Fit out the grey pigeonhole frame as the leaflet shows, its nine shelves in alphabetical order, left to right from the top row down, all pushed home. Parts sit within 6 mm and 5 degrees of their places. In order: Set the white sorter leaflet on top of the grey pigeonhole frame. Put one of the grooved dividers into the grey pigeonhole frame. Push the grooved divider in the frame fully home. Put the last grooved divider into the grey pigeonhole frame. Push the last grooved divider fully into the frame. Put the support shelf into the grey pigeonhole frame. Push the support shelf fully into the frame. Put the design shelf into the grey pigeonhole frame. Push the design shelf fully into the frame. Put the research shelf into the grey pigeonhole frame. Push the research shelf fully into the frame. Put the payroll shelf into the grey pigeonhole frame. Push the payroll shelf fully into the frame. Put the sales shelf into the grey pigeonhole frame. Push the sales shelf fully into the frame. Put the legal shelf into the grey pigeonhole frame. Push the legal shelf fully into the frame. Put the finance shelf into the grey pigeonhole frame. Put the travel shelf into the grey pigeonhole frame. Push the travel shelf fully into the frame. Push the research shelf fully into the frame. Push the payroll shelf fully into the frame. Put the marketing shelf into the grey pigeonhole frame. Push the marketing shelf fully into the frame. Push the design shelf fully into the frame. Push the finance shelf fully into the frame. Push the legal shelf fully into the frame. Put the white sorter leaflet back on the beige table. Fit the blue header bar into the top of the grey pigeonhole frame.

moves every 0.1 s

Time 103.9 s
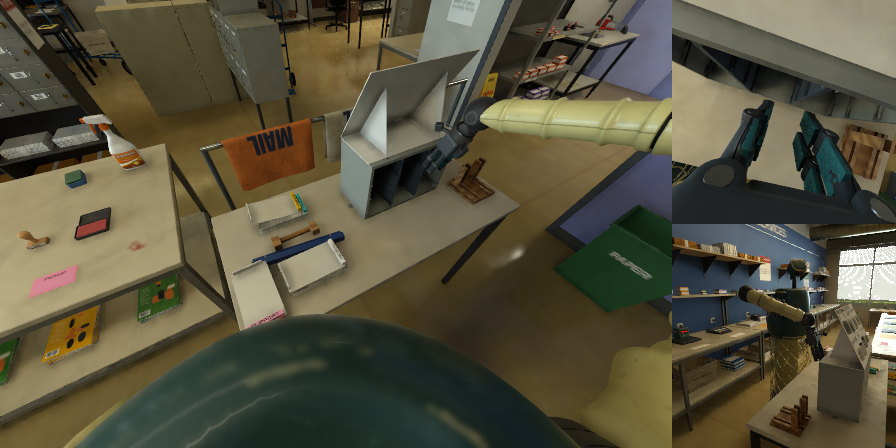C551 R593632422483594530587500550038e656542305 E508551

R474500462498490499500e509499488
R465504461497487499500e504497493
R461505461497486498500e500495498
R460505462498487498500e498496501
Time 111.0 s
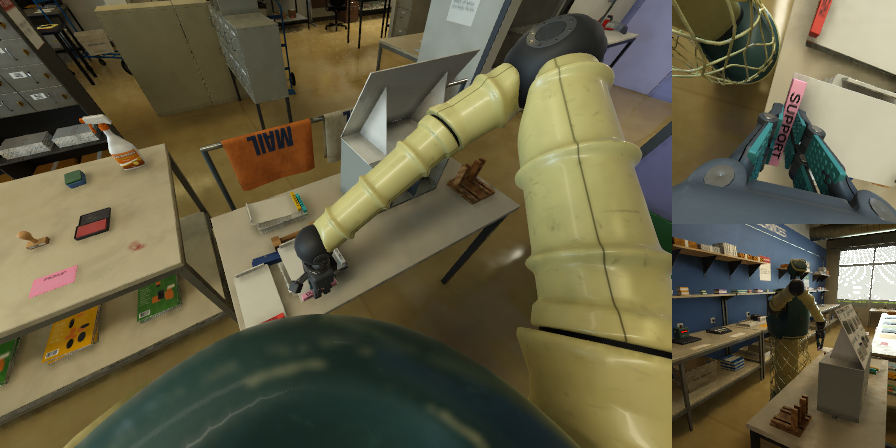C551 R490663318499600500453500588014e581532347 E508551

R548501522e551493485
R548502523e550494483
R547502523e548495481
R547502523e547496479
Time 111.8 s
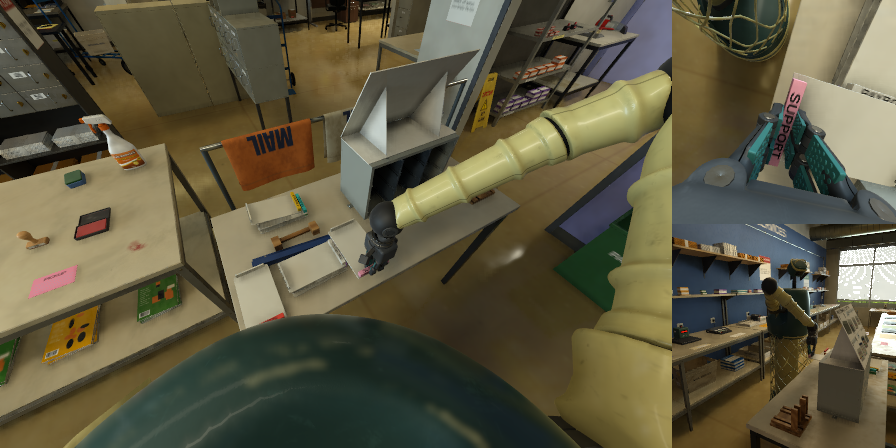C551 R536666339499600500453500588014e624529329 E508551

R547506523e535502476
R547506523e534503476
R547506523e532505476
R547507523e530506476
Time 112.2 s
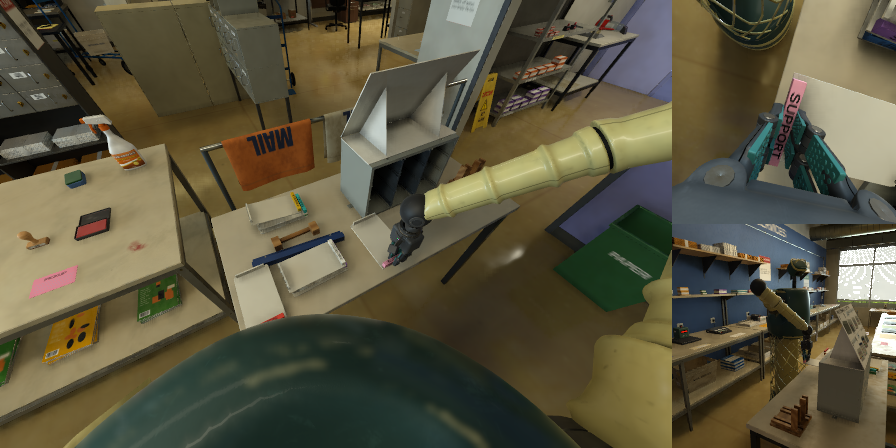C551 R557670349500600500453500588014e640532318 E508551

R547508524e526507478
R547508524e524507479
R547508524e521508481
R546508524e520509482
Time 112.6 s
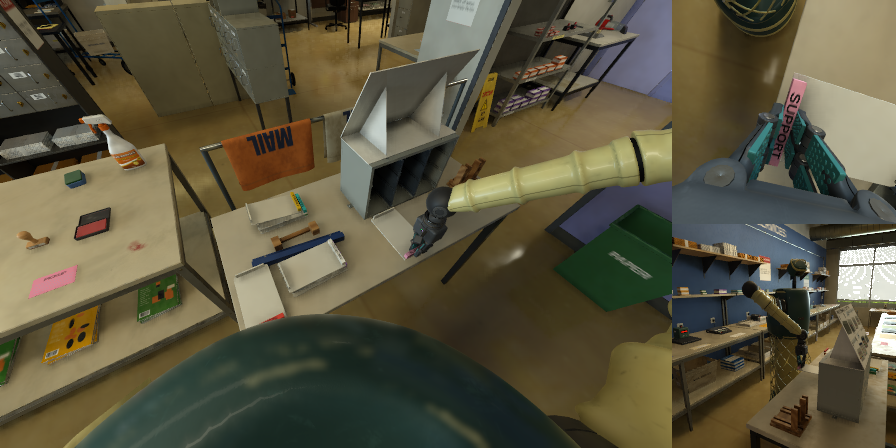C551 R579673360500600500453500588014e651535308 E508551

R546509524e518511484
R545509526e515511487
R544509527e512512490
R540509529e509512494
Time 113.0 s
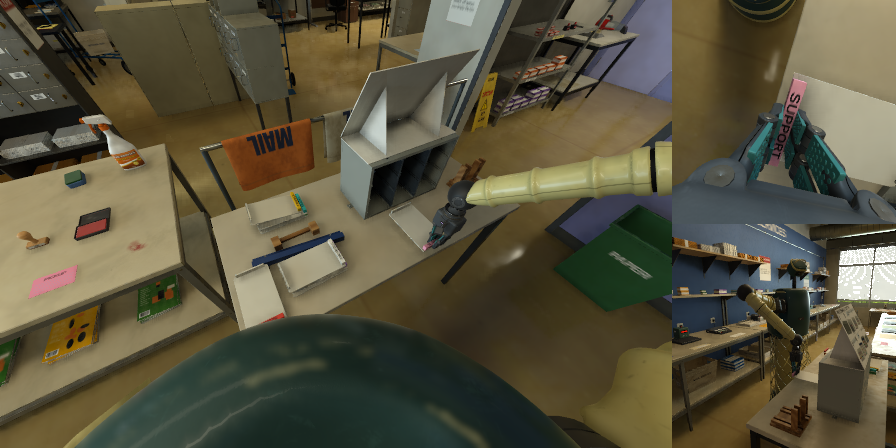C551 R596677370500600500453500588014e657540302 E508551

R534508530e504512500
R520506527e498508506
R505503523e494506510
R496500517
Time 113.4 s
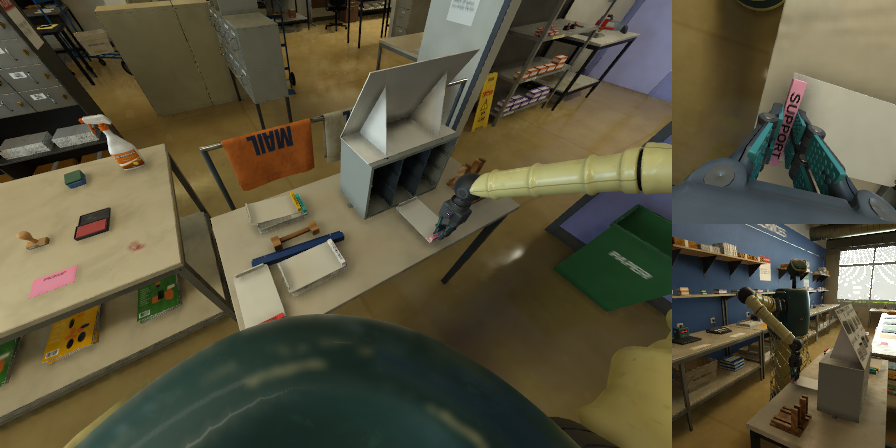C551 R606680382500600500453500588014e657545305 E508551

R494499511
R496498507
R497498504
R498499502
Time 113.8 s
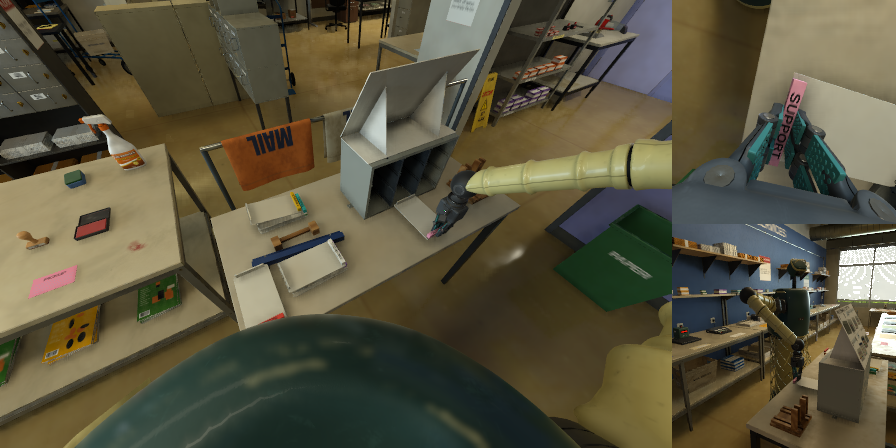C551 R605680385500600501453500588014e655545307 E508551

hold
hold
hold
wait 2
R497499504
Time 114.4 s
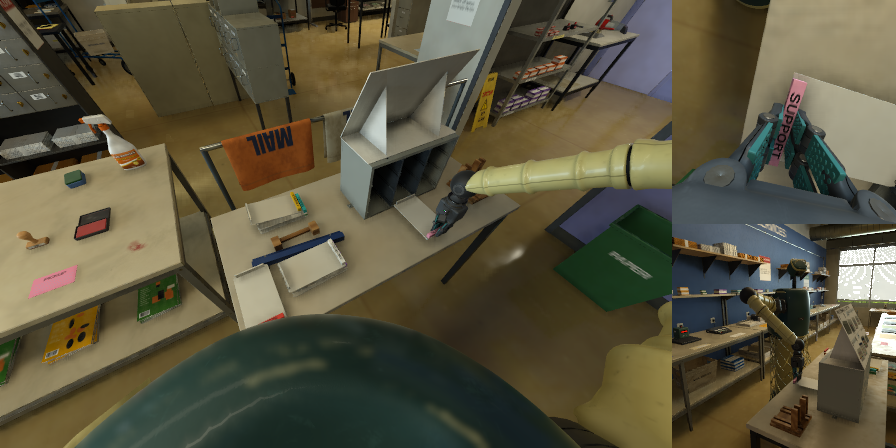C551 R605680385500600501453500588014e655545308 E508551

R495499508
R495499510501501500500
R495500509
hold
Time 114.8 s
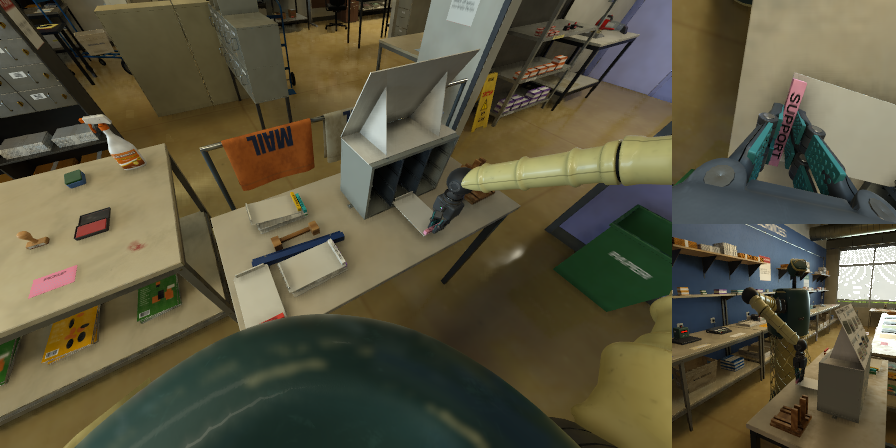C551 R603680389500600501453499589014e653545310 E508551

hold
R500499500
hold
R499499500
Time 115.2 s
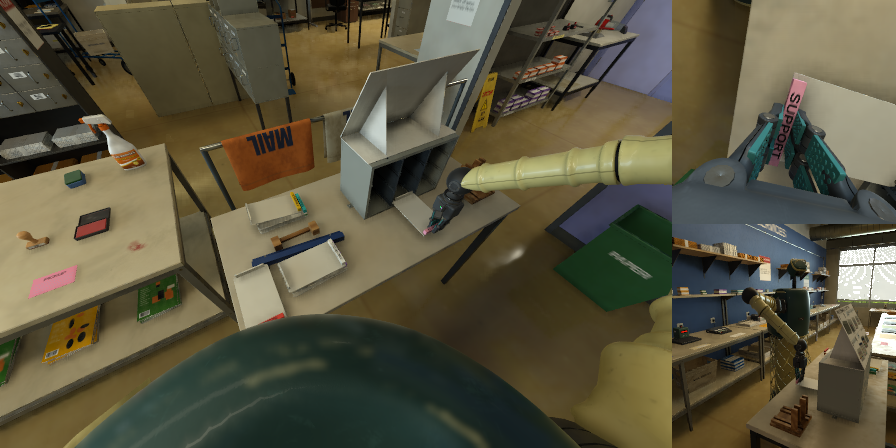C551 R603680390500600501453499588014e652545311 E508551

hold
R497499505
R491499516
R485500527e485509519
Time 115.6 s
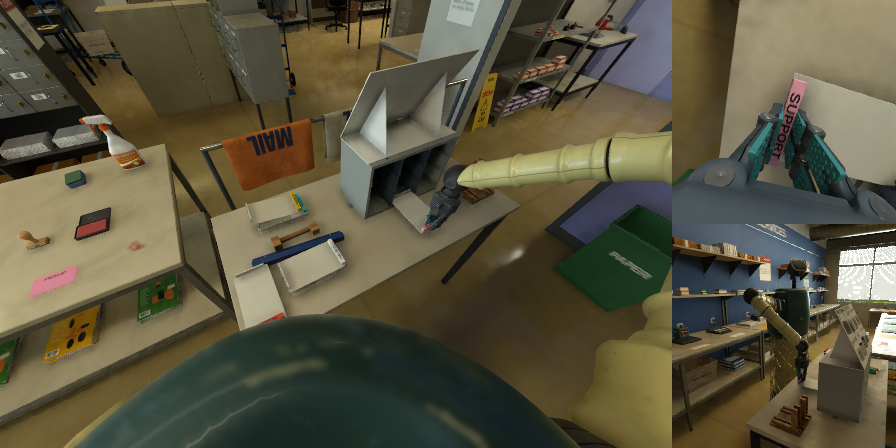C551 R600680394500600501453499588014e650546313 E508551

R480500534
R480500535500500500510
R482499533
R484499529
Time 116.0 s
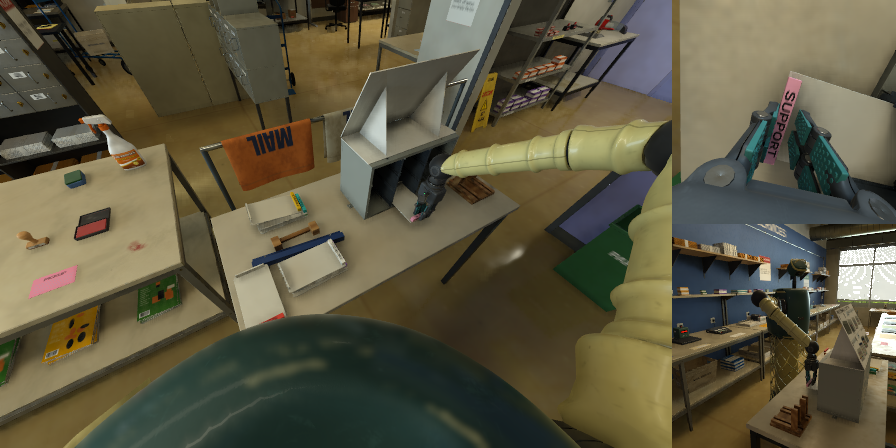C551 R593680407500600501454499589024e641550324 E508551

R484499528e482510517
R487500523502500501500
R491499516506500503500
R494498511511500505500
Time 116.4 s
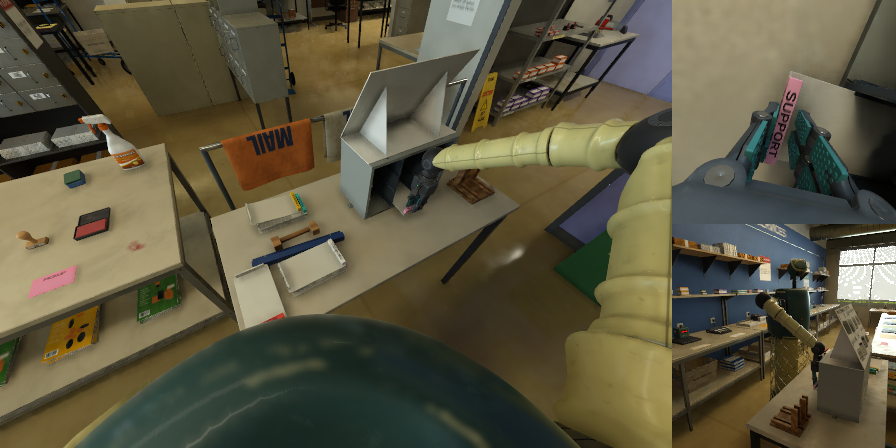C552 R587680418497600506454493588024e636553328 E508551

R494498510515500507500
R493497512516500509500
R493497513516500509500
R493497513516500509500e515504488
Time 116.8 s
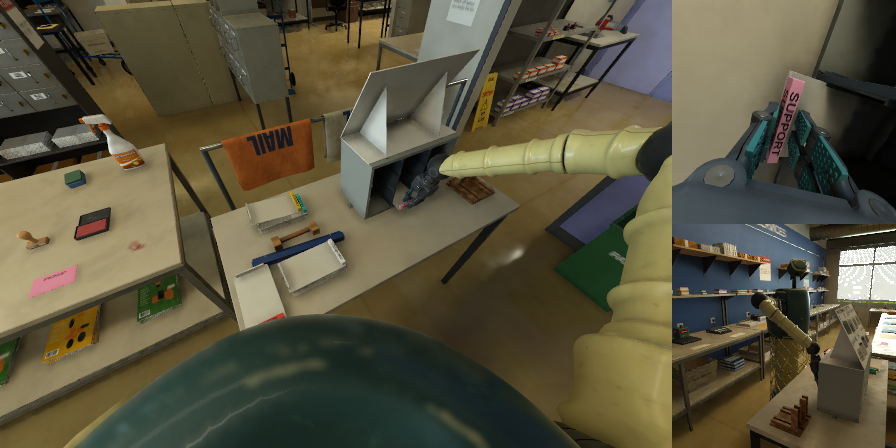C551 R585679423487596526455471584024e641553324 E508551

R493497512516500509500e514506489
R493497510515500508500e511505491
R494497508512500507500
R495498508508500505500
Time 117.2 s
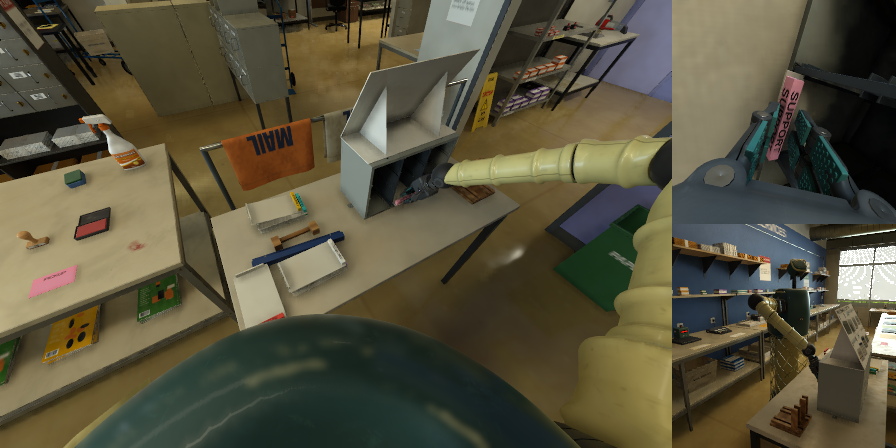C551 R582677429476585547460447575024e646555320 E508551

R495499508505500502500
R495500507
hold
hold
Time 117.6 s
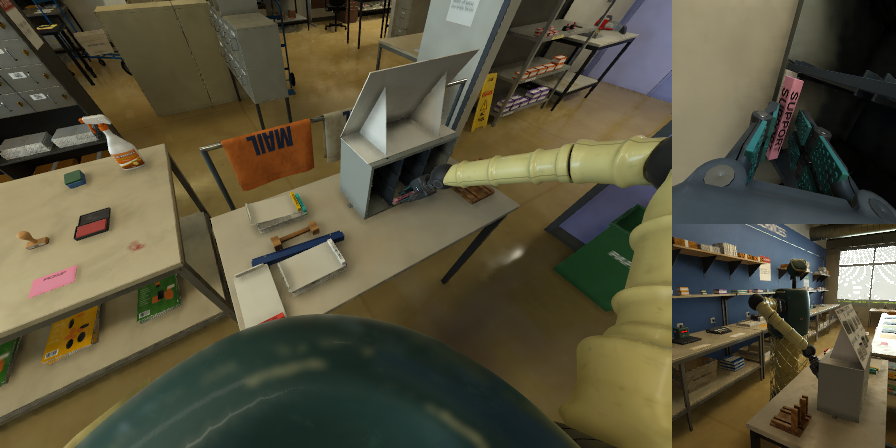C551 R581677431475584549461445574024e645556321 E508551

R501490496
R505481489500500501514
R509479480
R508483473e518487478
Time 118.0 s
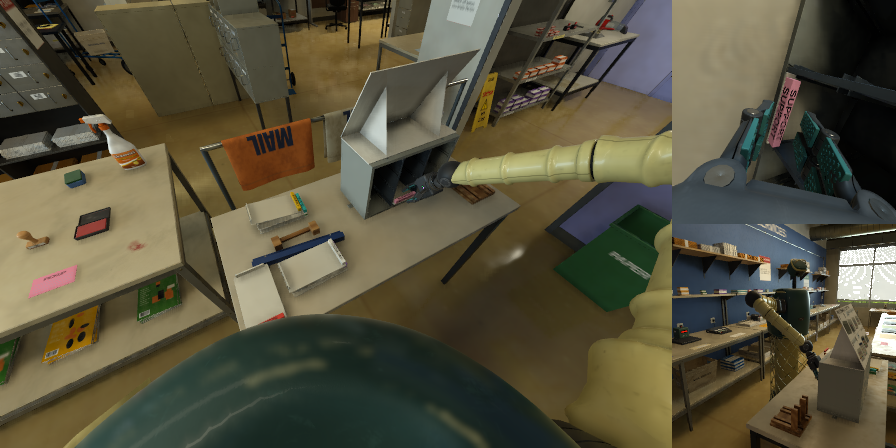C551 R583671426474583549461445574039e649551316 E508551

R497488468498500499500e514488482
R482491464497500498500e506486489
R470493462496500497500e500488496
R463495460495500497500e497491500
